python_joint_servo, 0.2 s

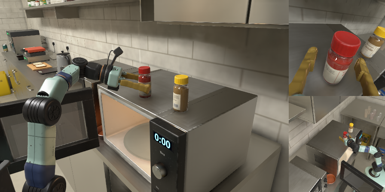R joints 9 7 72 -71 78 -105, 329 -254 1236, 11 -95 -28, -99 -11 0, 80. Torso joints 658. Camera -350 -340 1468, 92 12 -37, 12 -99 -3
arm.servo_j([0.164, 0.119, 1.265, -1.237, 1.365, -1.831])
arm.gripper.move(0.080)
torso.move(0.658)

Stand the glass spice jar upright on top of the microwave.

arm.servo_j([0.089, 0.101, 1.277, -1.246, 1.438, -1.813])
